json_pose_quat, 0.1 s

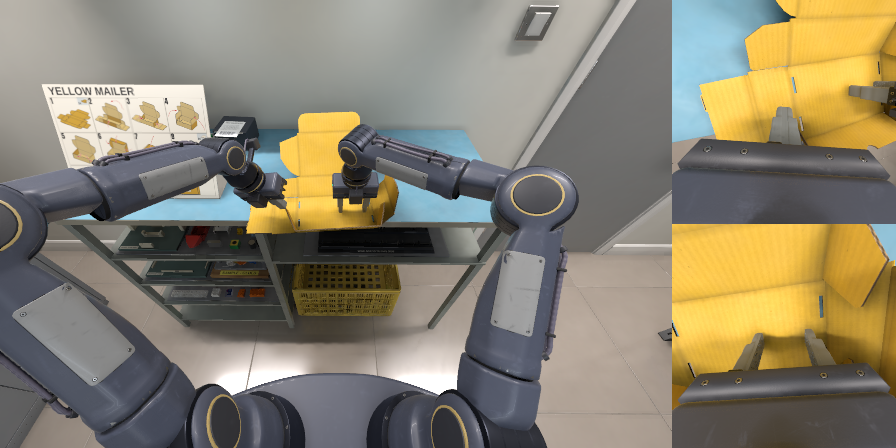R 566 -47 16, 18 1 -98, 3 -100 0, 56. L 547 145 49, 33 -33 -88, -22 -94 26, 0. Base. Head 0 49. Camera 50 0 535, 66 0 -75, 0 -100 0
{"right": {"position": [0.566, -0.047, 0.016], "rotation": [0.002, -0.996, -0.014, -0.090], "gripper": 0.056}, "left": {"position": [0.547, 0.145, 0.049], "rotation": [0.153, 0.967, -0.083, 0.185], "gripper": 0.000}, "base": [0.000, 0.000, 0.000], "head": [-0.002, 0.849]}

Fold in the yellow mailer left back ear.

{"right": {"position": [0.566, -0.047, 0.009], "rotation": [0.002, -0.996, -0.014, -0.089]}, "left": {"position": [0.573, 0.176, 0.055], "rotation": [0.188, 0.951, -0.159, 0.186]}, "head": [-0.003, 0.850]}
